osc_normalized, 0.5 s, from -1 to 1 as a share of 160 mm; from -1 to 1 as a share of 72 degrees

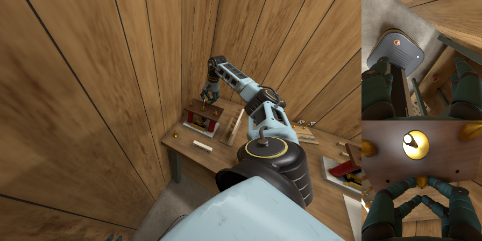R 451 -594 934, 0 1 -100, 99 14 0, 19, tips 19 -18 130, 19 18 131, -19 6 127, -19 -6 127. L 240 171 709, 11 -37 -92, 67 -65 34, 112, tips 19 66 131, 19 -66 131, -19 -66 131, -19 66 131. Base. Head -42 45. Camera 113 -56 1375, 53 -47 -71, -67 -74 0

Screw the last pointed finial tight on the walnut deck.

[0.076, 0.053, -0.004, -0.002, -0.003, 0.666, 0.42, 0.000, -0.071, 0.009, 0.000, 0.080, 0.010, 0.000, 0.121, 0.028, 0.000, -0.112, 0.028, 0.000, 0.000, 0.000, 0.000, 0.000, 0.000, -1.00, 0.000, 0.000, 0.000, 0.000, 0.000, 0.000, 0.000, 0.000, 0.000, 0.000, 0.000, 0.000, 0.000, 0.000, 0.000, 0.000, 0.000]
